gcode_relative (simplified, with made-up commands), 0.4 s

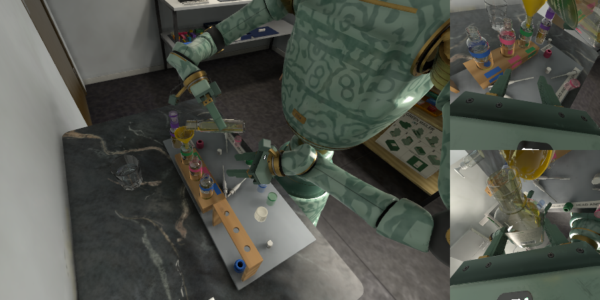R 415 -34 196, -17 80 -58, -37 -60 -71, 72. L 395 29 83, 54 -67 -52, -78 -63 0, 56. Base. Camera 645 369 607, -35 -57 -74, -88 47 6

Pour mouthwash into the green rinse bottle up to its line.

T1 G91 G1 X0.6 Y0.0 Z1.3 A0.4 B0.6 C0.0 S62.1
T2 G91 G1 X0.0 Y0.0 Z0.0 A0.0 B0.0 C0.0 S55.4
